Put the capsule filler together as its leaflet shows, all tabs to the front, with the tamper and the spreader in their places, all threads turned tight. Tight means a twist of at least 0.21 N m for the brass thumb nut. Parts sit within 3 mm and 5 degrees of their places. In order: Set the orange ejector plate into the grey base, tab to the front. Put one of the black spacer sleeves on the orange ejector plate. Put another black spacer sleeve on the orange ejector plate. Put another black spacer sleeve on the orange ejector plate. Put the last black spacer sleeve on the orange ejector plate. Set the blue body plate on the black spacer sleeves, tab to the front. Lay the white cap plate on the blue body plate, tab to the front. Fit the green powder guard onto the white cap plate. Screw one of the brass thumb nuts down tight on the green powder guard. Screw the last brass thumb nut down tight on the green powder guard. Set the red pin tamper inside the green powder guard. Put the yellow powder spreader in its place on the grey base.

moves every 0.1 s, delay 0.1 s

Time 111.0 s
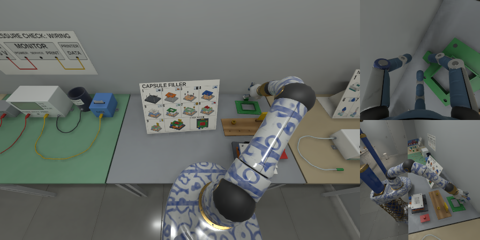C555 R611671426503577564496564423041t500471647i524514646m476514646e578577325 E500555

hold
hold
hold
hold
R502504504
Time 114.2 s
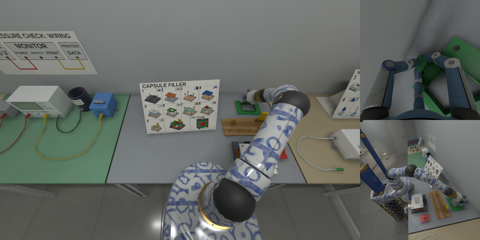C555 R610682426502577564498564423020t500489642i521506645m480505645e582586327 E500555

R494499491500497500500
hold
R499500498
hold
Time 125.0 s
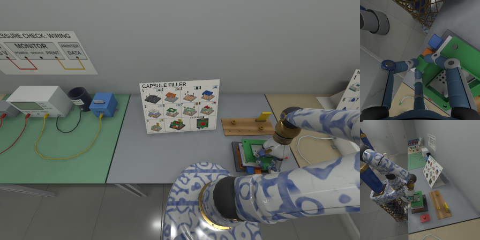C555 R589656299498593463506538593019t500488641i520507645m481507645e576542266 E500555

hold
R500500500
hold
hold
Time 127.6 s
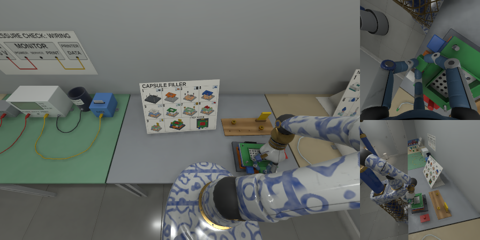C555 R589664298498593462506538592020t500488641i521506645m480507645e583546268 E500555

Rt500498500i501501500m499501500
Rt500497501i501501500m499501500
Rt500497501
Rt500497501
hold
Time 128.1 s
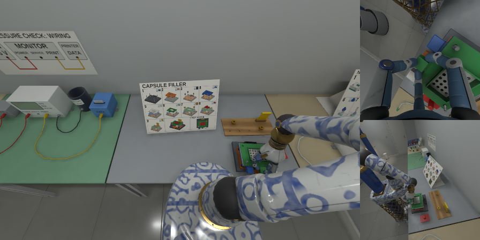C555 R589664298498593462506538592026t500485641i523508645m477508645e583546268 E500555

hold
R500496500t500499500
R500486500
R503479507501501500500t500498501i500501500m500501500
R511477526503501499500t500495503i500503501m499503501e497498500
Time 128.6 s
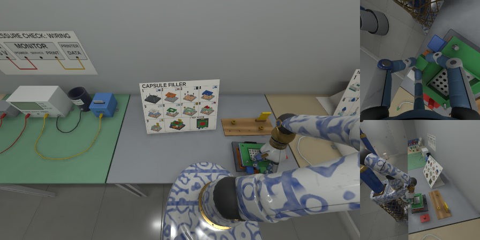C555 R589662298498593462506538592028t500483642i523508645m477508645e581545267 E500555

R519483545506500500500t500493504i500504501m499504501
R524492555508499500500t500493503i501504501m499504501
R525500558509500499500t500495502
R524504558510500499500t500497501e524523521
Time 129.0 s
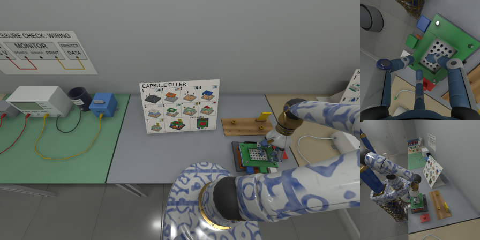C555 R596655314498595469506531595034t500476645i523512646m477512646e583547270 E500555

R525507558511499499500e524525520
R525509557512499499500t500499500i500501500e522526522
R525512557511500499500t500499500m500501500e519527524
R524516558511500499500e518530527
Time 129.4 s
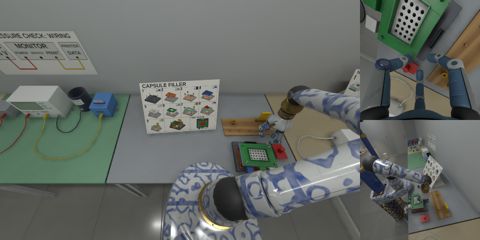C555 R606658338499599483506517598038t500473646i524513646m476513647e593557279 E500555

R523521553510500498500e515531527
R519527544509499498500e513531525
R514529532507499499500e510528520
R508525518e507519512
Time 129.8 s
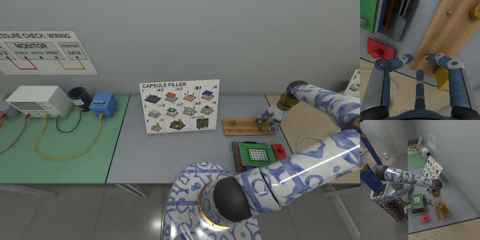C555 R615666360499600496506504600038t500473646i523514646m477514647e600570290 E500555

R503517507503500499500e504510505
R500509501e502503501
Re501501499
hold
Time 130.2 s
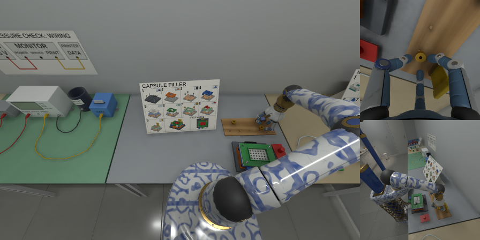C555 R617673365500600500505500600038t500473646i523514646m477514647e602576293 E500555

hold
hold
R499506501
R498513502
R498517502
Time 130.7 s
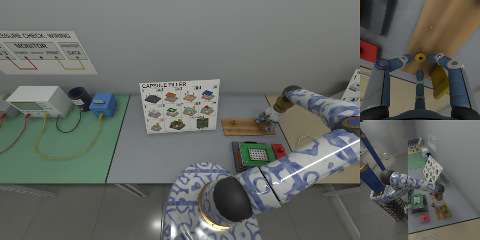C555 R617674365500600500505500600038t500473646i523514646m477514647e602576293 E500555

R499515500
R500509499
hold
hold
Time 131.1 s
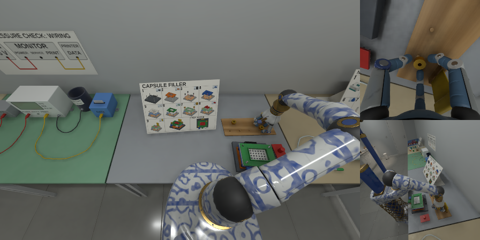C555 R617680365500600500505500600038t500473646i523514646m477514647e603579295 E500555

hold
Rt500504500i496498500m504497500
hold
Rt500504500i496498500m504497500
Rt500504500i496498500m504498500
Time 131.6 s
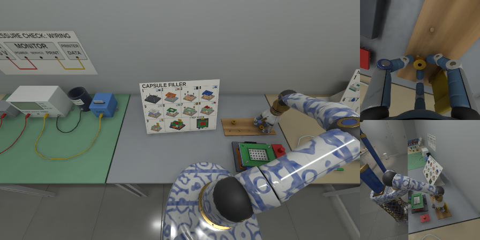C555 R617680365500600500505500600031t500476646i520512646m480511647e603579295 E500555

Rt500504500i496498500m504498500
Rt500504500i496498500m504498500
Rt500502500i499499500m505497500
Rt500503499i496497498m505497498
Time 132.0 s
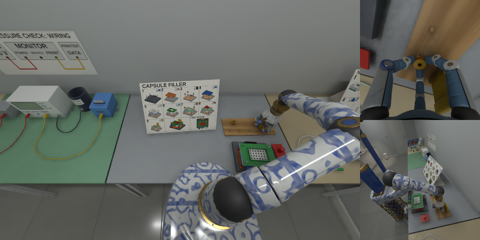C555 R617680365500600500505500600024t500480647i517511647m483510647e603579295 E500555

Rt500507497i490494495m510495495
Rt500511495i486492493m513492492
R500494500
R499484500499498500500
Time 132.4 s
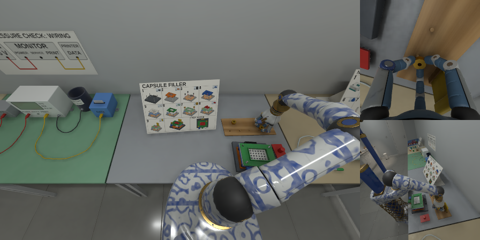C555 R617680365500600500505500600021t500480646i517509646m485509646e603579295 E500555

R497474493499488500500
R494468481500473500500e499481474
R492468472500462500500e501480464
R491473469500458500500e501483463
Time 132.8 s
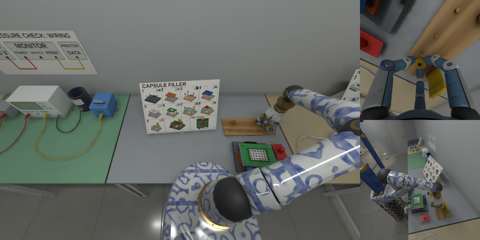C555 R615669360501600500480500598021t500480646i516509646m485509646e602573290 E500555

R490478470499457500500e500487465
R491481470499456500500
R490483470499456501500m510492494
R490484468499456501500
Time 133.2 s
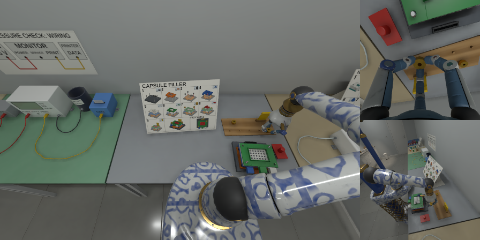C555 R611660348501600500427501568021t500480646i516509646m485509646e601567275 E500555

R490486467500459501500e499496463
R490488466500463500500e498499462
R491496472499472500500
R494504482499481500500
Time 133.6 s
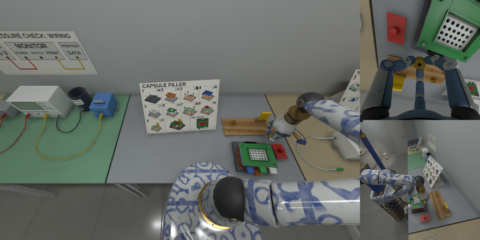C555 R607655334501600501402501519021t500480646i516509646m484509646e600564260 E500555

R496507491499490501500
hold
hold
hold
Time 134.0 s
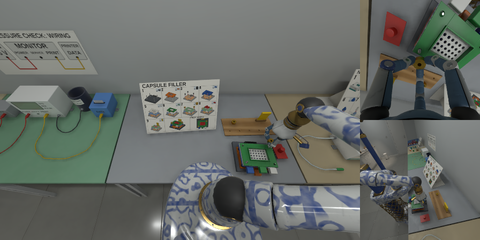C555 R605656331500600500400500506021t500480646i516509646m484509646e600565255 E500555

R500500500500500500500
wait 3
R502500497500500498500
R504501493499500497500
R504501491499500496500
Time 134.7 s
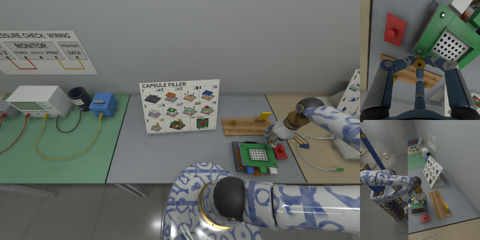C555 R606657330502600500400502506021t500480646i516509646m484509646e600565255 E500555

R504501492499500496500
R502502495
R501503498t500511495i489492494m511492494
R500504500
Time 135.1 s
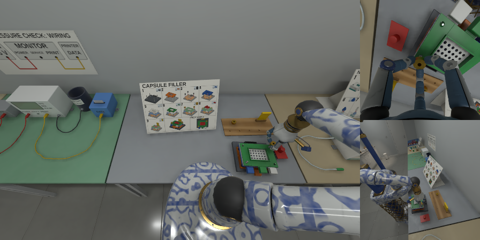C555 R607658327506600499400506506021t500480646i516509646m484509646e598563253 E500555

R500505500
R500506500
R500507500
hold
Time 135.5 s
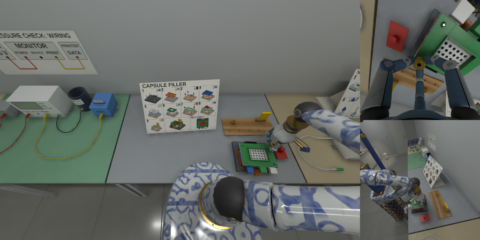C555 R608659327506600499400506506021t500480646i516508646m485508646e599563254 E500555

Ri489494495m509493496
hold
hold
R500499500
R500493500
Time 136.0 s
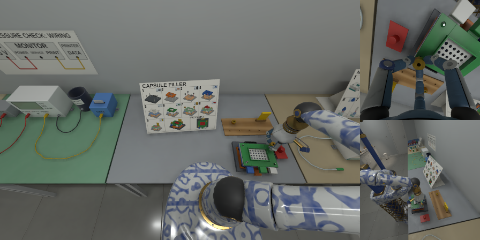C555 R608659327506600499400506506021t500479647i516508645m485507645e599563254 E500555

R500490500
R499488500e498497497
hold
hold
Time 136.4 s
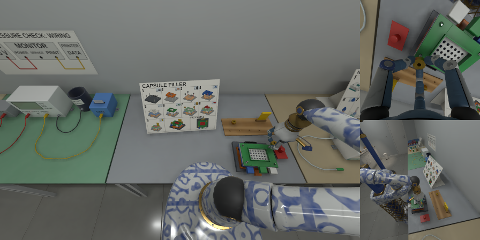C555 R607655327506600499400506506021t500480646i516509646m484508646e598562253 E500555

Rt500512494i491492495m510492494
R500499500
hold
hold
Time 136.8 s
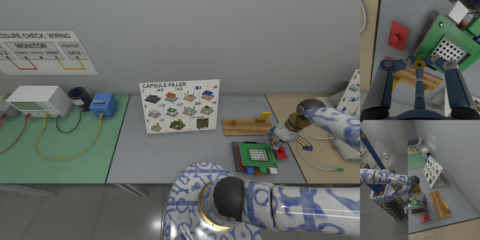C555 R607655327506600499400506506021t500480646i516509646m484508646e598562253 E500555

hold
R500504501500500501500
R500508500501500503500
R500508500
R500505499
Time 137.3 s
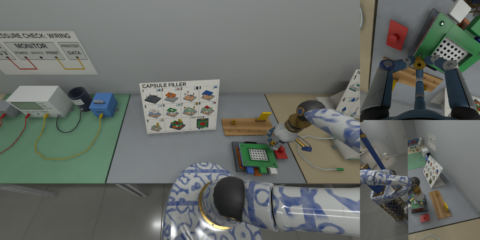C555 R607657327503600500400503506021t500480646i516509646m484508646e599563253 E500555

R500505500
R500506500
R500506500
R500507500
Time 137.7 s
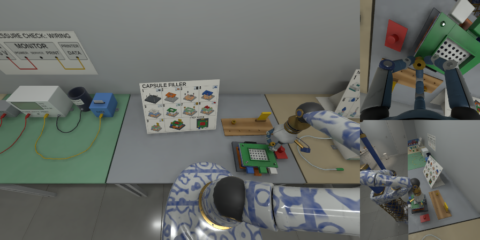C555 R607659327503600500400503506021t500480646i516509646m485508646e600565253 E500555

R500507500
Rm508494497
hold
hold
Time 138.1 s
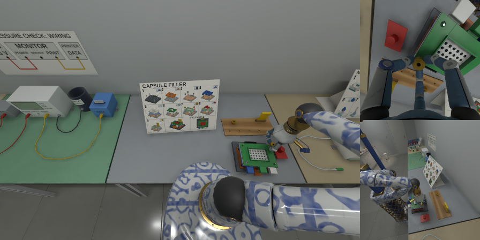C555 R608660327503600500400503506021t500479646i516507645m485507644e600565253 E500555

R500499501
R500493501
R500490501
R499488500m509492494
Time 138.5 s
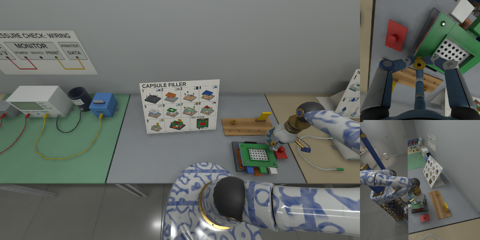C555 R607658327503600500400503506022t500480646i516509646m484508646e599564253 E500555

R499492499
hold
hold
hold
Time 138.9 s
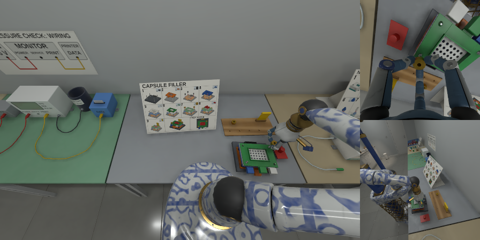C555 R607656327503600500400503506021t500480646i516509646m484508646e598563252 E500555

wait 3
R500504501497500499500
R500507501494500499500m508492496
R500507502495500499500e505504512
R500505501
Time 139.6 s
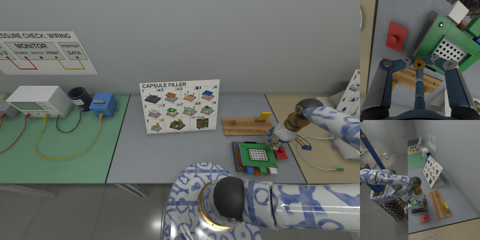C555 R607658327504600495400504505022t500480646i516509646m484508646e599563255 E500555

R500505499
R500506500
R500506500
R500507500
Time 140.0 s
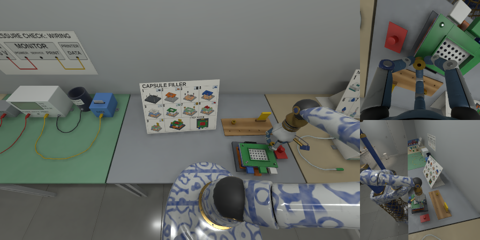C555 R607659328505600494400505505021t500480646i516509646m484508646e600564257 E500555

R500507500
hold
hold
R499500500t500511496i488494495m512495495
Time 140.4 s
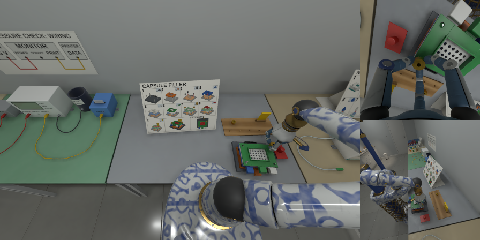C555 R608660328505600494400505505021t500479646i516508645m485507645e600564257 E500555

R499494500
R500490500
R500488500i487493493m512492493
hold
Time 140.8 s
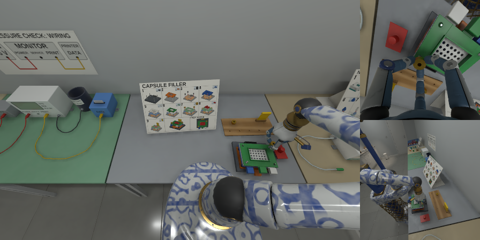C555 R607657327505600494400505505021t500480646i516509646m485509646e599563256 E500555

R500497501
hold
hold
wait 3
R499505500501500499500
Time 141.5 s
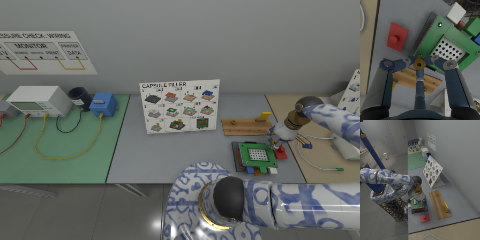C555 R607656327505600494400505505021t500480646i516509646m485509646e598562256 E500555

R499509501503500498500
R499508501502500498500
R500505500
R500505500
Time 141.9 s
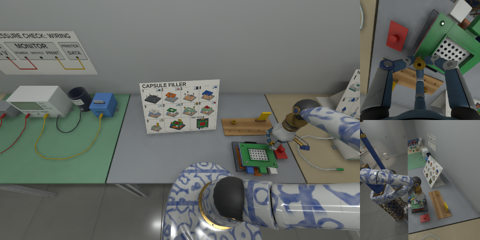C555 R607658328507600496400507506021t500480646i516509646m485509646e599563256 E500555

R500506500
R500506500
R500506500i488493494m512491493e503505499
hold
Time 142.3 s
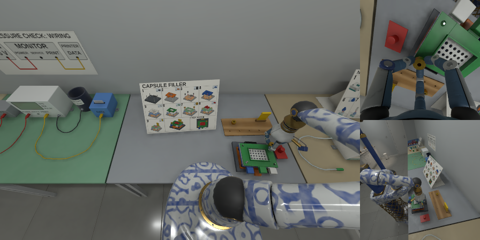C555 R607661328507600496400507505021t500480646i516509646m485509646e599563257 E500555

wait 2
R500501500t500508497i491494496m509493495
Rt500503499i497498499m503498499
Rt500499500i500501500m499500500
Rt500499500i501501500m499501500
Rt500498500i501501500m499501500
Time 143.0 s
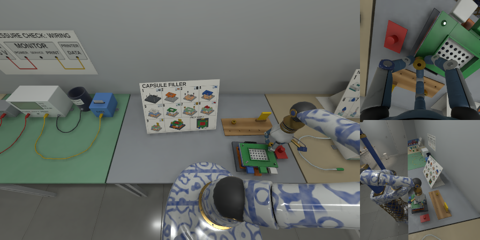C555 R607661328507600496400507506024t500478647i517510646m484509646e600564257 E500555

Rt500498500i502501500m498501500
Rt500496500i504502500m495503500
Ri504502500m495503500
Rm496502500
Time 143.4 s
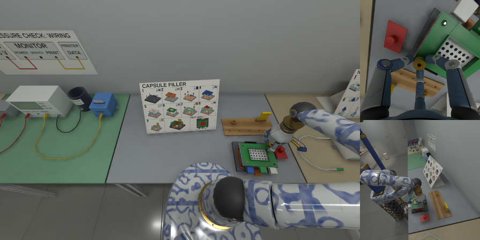C555 R607662328507600496400507506031t500475647i520511646m481511646e600564257 E500555

Ri502501500
R500499500500497500500
R500499500501482501500
R500500499501464502500
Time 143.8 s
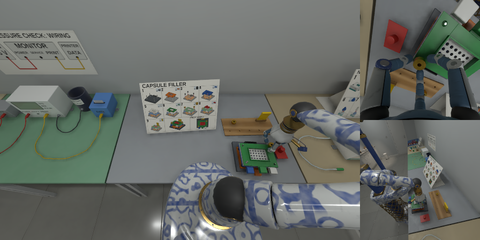C555 R607661328507600497400507501036t500474647i522513646m478513646e600564257 E500555

R500500499500453502500m499501500e511519484
R501500499500449503500
R501499500500447503500
R500499499499447503500e509520491
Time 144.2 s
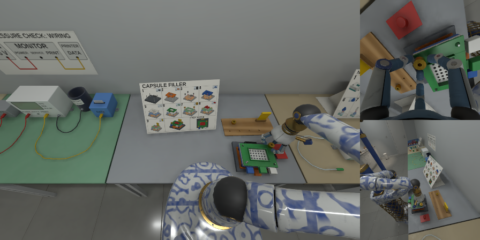C555 R607662327503600501421503439036t500474647i522513646m477513646e603571251 E500555

R500499499498451502500
R501500500499459501500
R500500500499474501500
hold
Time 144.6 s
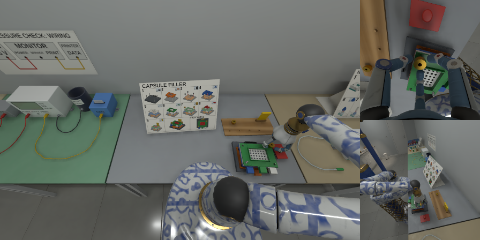C555 R607661327500600501473501404036t500474647i522513646m477514646e607578248 E500555

R500500500
hold
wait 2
R501500500t500505500i496498500m503498500
hold
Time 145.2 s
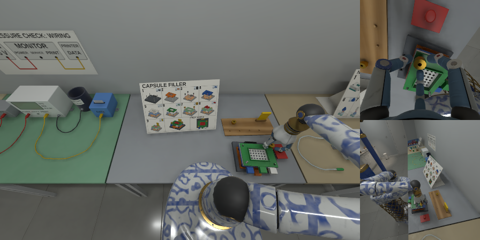C555 R607661327500600500477500403036t500474647i522513646m477513646e607578249 E500555

R501500500t500505500m503498500
R501499500501504500500t500505500i496498500m503498500
R501499500500522500500t500505500m503498500e498496500
R500500500500543500500t500500499i496498501m503498501
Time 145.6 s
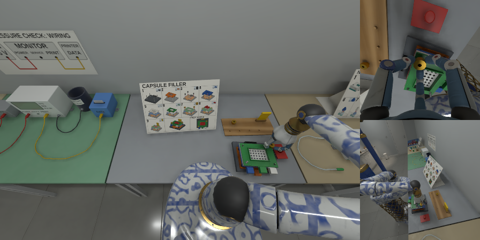C555 R608661327500600500472500404026t500480647i518510646m481511646e607578248 E500555

R500500500500554500500t500499499i496498500m504498500e493484505
R500500499500556500500t500504499i498499499m502499499
R500500500500556500500t500509497i493497496m506496496e491482507
R500499501500556500500t500512496i489495494m511492494
